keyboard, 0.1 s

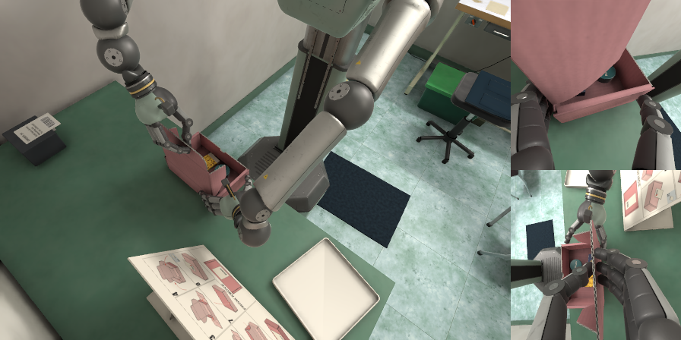R -142 546 421, 45 85 -29, -65 8 -76, 0, tips 0 -9 145, 23 6 146, 0 6 147, -23 8 146. L -38 744 410, -33 56 76, 87 -13 47, 126, tips 0 74 145, 23 -72 147, 0 -72 147, -23 -72 147. Base. Camera 1577, 6 84 54, 100 -7 0

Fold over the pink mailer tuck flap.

R> w1 k1 j1
